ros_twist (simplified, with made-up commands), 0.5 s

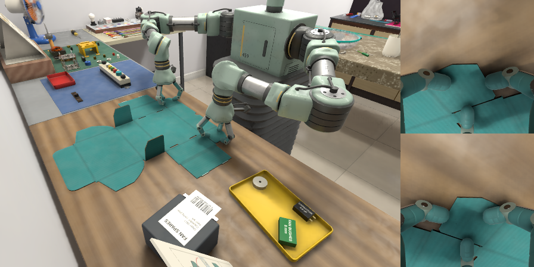R 419 -184 3, 0 10 -100, -3 99 10, 45, tips 0 -33 133, 26 15 133, -26 15 132. L 412 135 3, 0 -10 -100, -2 99 -10, 46, tips 0 32 133, 26 -15 132, -26 -15 132. Base. Camera 874 622 512, -50 -63 -60, -79 62 1

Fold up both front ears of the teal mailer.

right_twist: {linear: {x: 0.001, y: -0.001, z: 0.012}, angular: {x: 0.00, y: 0.00, z: 0.00}}
right_gripper: {position: 0.041}
right_thumb: {thumb_x: 0.000, thumb_y: 0.007, thumb_z: -0.001}
right_index: {index_x: 0.000, index_y: 0.000, index_z: 0.000}
right_middle: {middle_x: 0.000, middle_y: 0.000, middle_z: 0.000}
left_twist: {linear: {x: 0.000, y: 0.001, z: 0.013}, angular: {x: 0.00, y: 0.00, z: 0.00}}
left_gripper: {position: 0.042}
left_thumb: {thumb_x: 0.000, thumb_y: -0.008, thumb_z: -0.001}
left_index: {index_x: 0.000, index_y: 0.000, index_z: 0.000}
left_middle: {middle_x: 0.000, middle_y: 0.000, middle_z: 0.000}
cmd_vel: {linear: {x: 0.000, y: 0.000}, angular: {z: 0.000}}
